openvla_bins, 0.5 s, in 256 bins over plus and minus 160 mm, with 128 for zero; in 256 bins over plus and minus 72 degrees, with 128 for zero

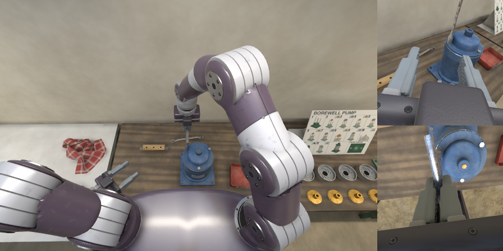R -7 6 766, -1 53 85, 100 -4 3, 9. L -236 182 738, 68 -50 53, 72 59 -37, 56. Base. Camera 1062, 0 -55 -84

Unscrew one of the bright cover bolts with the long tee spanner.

128 125 123 128 128 128 60 128 128 128 128 128 128 152 128 128 128
